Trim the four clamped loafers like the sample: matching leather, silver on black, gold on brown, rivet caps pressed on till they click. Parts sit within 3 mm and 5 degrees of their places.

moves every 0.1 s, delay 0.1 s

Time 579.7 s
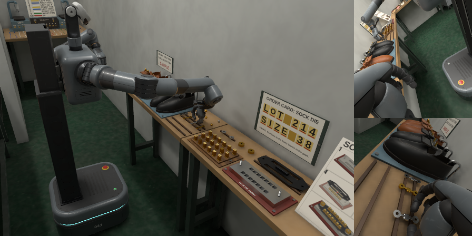C528 R529673568492600495468502595011t518527607i526566609m506544575r487540567e469602509 L365650710501600500437501577045t517496624i527412625m506456575r487460566e290629676

R494509504
R498507502
R500504500
hold
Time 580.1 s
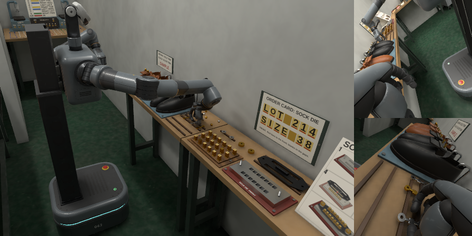C528 R527676570492600495465502594011t518527607i526566609m506544575r487540567e469603510 L365650710501600500437501577045t517496624i527412625m506456575r487460566e290629676

hold
hold
Rt500505500i500495500
hold
Ri500495500
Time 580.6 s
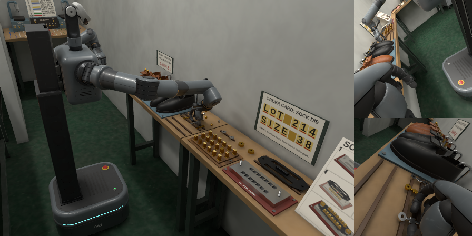C528 R527676569492600495465502594006t518531607i525562609m506544575r487540567e469603509 L365650710501600500437501577045t517496624i527412625m506456575r487460566e290629676

Ri500495500
Ri500495500
Rt500501500i500495500
Rt500503500i500495500
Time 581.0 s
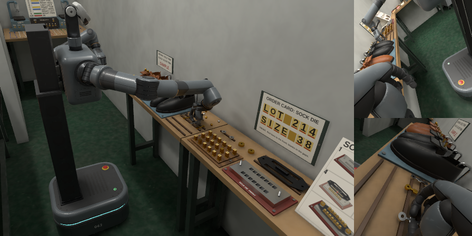C528 R527676569492600495465502594001t518532607i525557609m506544575r487540567e469603509 L365650710501600500437501577045t517496624i527412625m506456575r487460566e290629676

Rt500499500i500499500
Rt500502499i500498498m500500499r500500499
Rt501503498i500497497m500500497r500500497
hold
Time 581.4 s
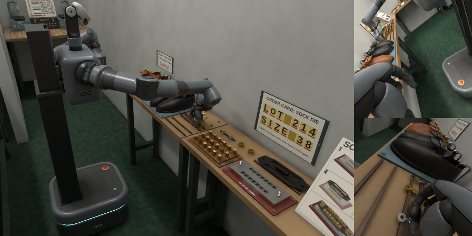C528 R527676569492600495465502594001t517533607i525556609m506544574r487540566e469603509 L365650710501600500437501577045t517496624i527412625m506456575r487460566e290629676

Rt500504498i499496498m500500497r500500497
Rt500504499m500500497r500500497
Rm500500497r500500497
Rm500500497r500500497
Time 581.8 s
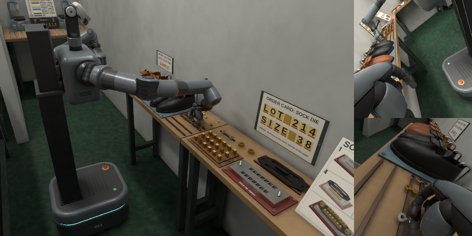C528 R527676569492600495465502594000t517533607i525556609m506544571r487540562e469603509 L365650710501600500437501577045t517496624i527412625m506456575r487460566e290629676

R500496500
R500487500m500500497r500501498
R500476501500503499500
R499467502500508499500
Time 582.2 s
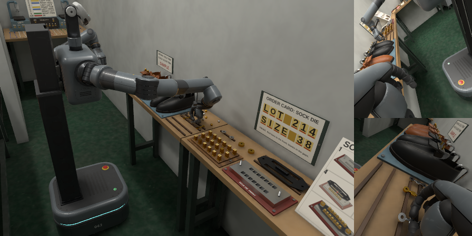C528 R527671570492600495467502594000t517533608i525555609m506544567r487541559e468601508 L365650710501600500437501577045t517496624i527412625m506456575r487460566e290629676

R497463505500514500500m500500498r500501499
R495461510501517501500e488479486
R493464516501519501500e488477488
R491469521500519500500e488482489
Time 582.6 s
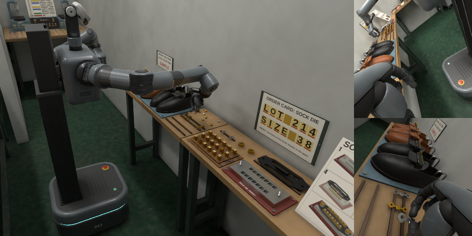C528 R525655574491600497490502600000t517533608i525555609m506544565r487542559e463592502 L365650710501600500437501577045t517496624i527412625m506456575r487460566e290629676

R490475524500519500500
R489480527500519500500
R488486529500519500500
R487490530500519500500
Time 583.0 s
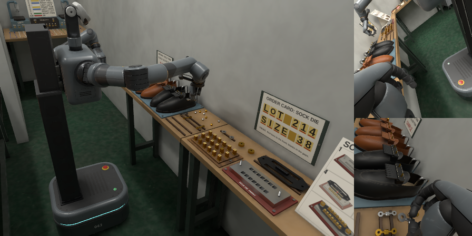C528 R520646585491600499519502598000t517533608i525555609m506544565r487542558e460587499 L365650710501600500437501577045t517496624i527412625m506456575r487460566e290629676

R487493530500519500500
R487495530501519500500
R487496531501520500500
R487497531500520500500
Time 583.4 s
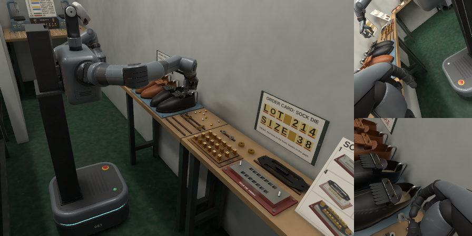C528 R514643598491600502546502589000t517533608i525555609m506544565r487542558e460586500 L365650710501600500437501577045t517496624i527412625m506456575r487460566e290629676

R486497531500519500500
R486497531501519499500e510499513
R486497532501519499500
R486496533500520500500
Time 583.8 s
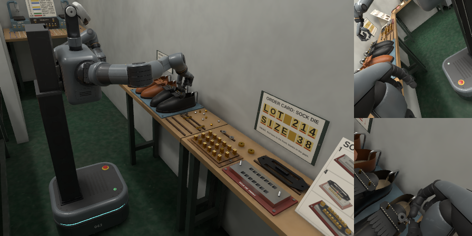C528 R508642612492600505569502573000t517533608i525555609m506544565r487542558e465586506 L365650710501600500437500577045t517496624i527412625m506456575r487460566e290629676

R486497534500520500500
R485496536500519500500
R485498535500518500500
R486500533500517499500
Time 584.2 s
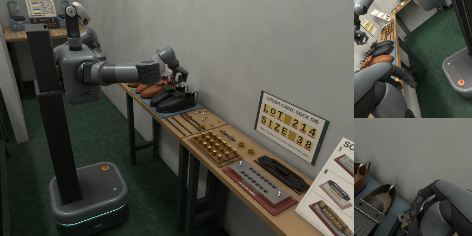C528 R502641627494600507587502550000t517533608i525555609m506544565r487542558e473589519 L365650710501600500437500577045t517496624i527412625m506456575r487460566e290629676

R489506525500513500500
R494511514500509500500e507504519
R498511505501506500500t502504498e503502509
R500506501
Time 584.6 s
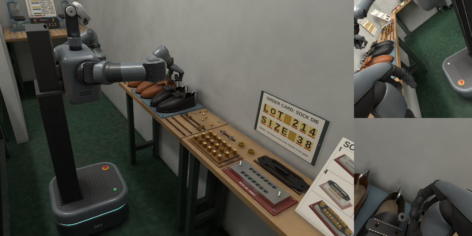C528 R498644634495600508593502536000t517533608i525555609m506544565r487542558e476591529 L365650710501600500437501577045t517496624i527412625m506456575r487460566e290629676

R500502500500500500500
hold
hold
R495501502
